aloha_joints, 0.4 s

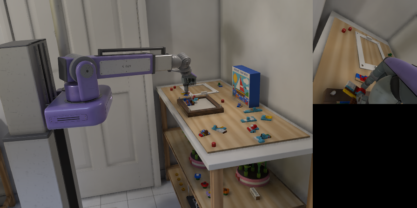R joints -33 83 90 26 -54 -44, 550 424 88, -1 1 -100, 37 93 1, 0, tips 15 39 122, 16 62 122, 7 34 79, -8 29 72, -17 31 64. Torso joints 653. Base. Camera 355 -1212 582, 1 95 -33, 100 -3 -8
[-0.584, 1.457, 0.090, 0.446, -0.948, -0.769, 0.00, 0.015, 0.039, 0.122, 0.016, 0.062, 0.122, 0.007, 0.034, 0.079, -0.008, 0.029, 0.072, -0.017, 0.031, 0.064, 0.653, 0.000, 0.000, 0.000]

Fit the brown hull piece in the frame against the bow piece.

[-0.577, 1.447, 0.051, 0.047, -0.801, -0.071, 0.00, 0.015, 0.042, 0.120, 0.016, 0.059, 0.121, 0.006, 0.033, 0.080, -0.008, 0.029, 0.071, -0.017, 0.031, 0.065, 0.653, 0.000, 0.000, 0.000]
